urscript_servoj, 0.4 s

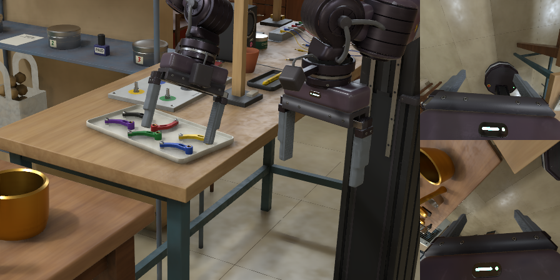R joints 19 36 -56 102 -29 -57 22, 457 -87 142, 44 12 -89, -85 38 -37, 110. L joints 8 -7 14 93 -47 -102 33, 473 218 182, 0 0 -100, 0 -100 0, 110. Torso joints 945. Base. Camera 1220 732 578, -66 -65 -38, -70 71 2
servoj([0.3295, 0.6364, -0.9854, 1.7719, -0.5007, -0.9889, 0.3786]) # right
rq_move(0) # right
servoj([0.1394, -0.1274, 0.2410, 1.6145, -0.8143, -1.7856, 0.5786]) # left
rq_move(0) # left
set_torso([0.945])
set_base([0.000, 0.000, 0.0000])

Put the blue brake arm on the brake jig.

servoj([0.4966, 0.8953, -1.2745, 1.8347, -0.8297, -0.7555, 0.5304]) # right
servoj([0.1401, -0.1285, 0.2421, 1.6152, -0.8144, -1.7873, 0.5778]) # left
